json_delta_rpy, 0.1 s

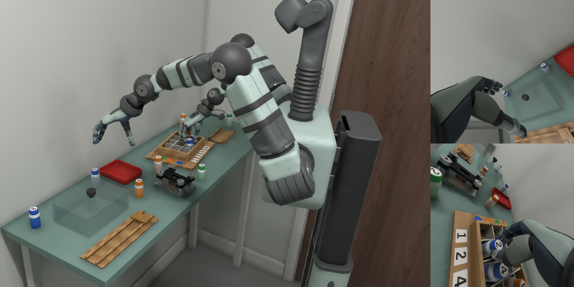R 428 -430 76, 4 5 -100, 85 52 6, 16, tips 12 25 104, 19 55 105, 5 53 105, -8 36 47. L 561 29 271, 0 0 -100, -100 0 0, 81, tips 13 10 103, 18 -89 104, 3 -89 105, -11 -90 102. Base. Camera 157 1059 825, 10 -89 -45, -99 -15 8

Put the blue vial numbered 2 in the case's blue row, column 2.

{"right": {"position": {"x": 0.6, "y": -0.4, "z": -1.1}, "grip": 0.02, "thumb": {"thumb_x": -2.3, "thumb_y": -12.2, "thumb_z": 4.6}, "index": {"index_x": 0.5, "index_y": 6.7, "index_z": 2.3}, "middle": {"middle_x": -0.5, "middle_y": 5.3, "middle_z": 2.8}}}
